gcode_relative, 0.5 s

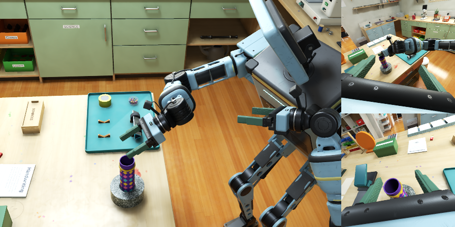R 718 -128 218, 87 -14 -47, -21 -97 -10, 82. L 432 95 409, 47 -82 -32, -86 -36 -35, 110. Camera 1092 644 1091, -44 -63 -65, -85 52 6

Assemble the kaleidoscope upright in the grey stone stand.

T1 G91 G1 X-14.4 Y-56.8 Z-12.0 A12.2 B9.0 C-11.2 S78.3
